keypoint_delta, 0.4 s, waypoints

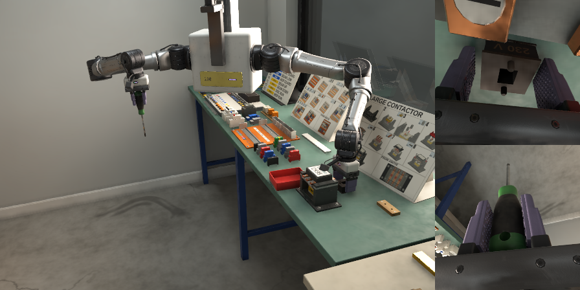R -356 456 1539, 0 100 0, -99 0 -12, 31. L 419 738 1252, 0 100 0, -28 0 96, 68. Base. Camera 763, -3 40 92, 100 7 0

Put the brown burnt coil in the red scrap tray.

R500500500470500495532500503 L501500499509499463486500540 B500500500
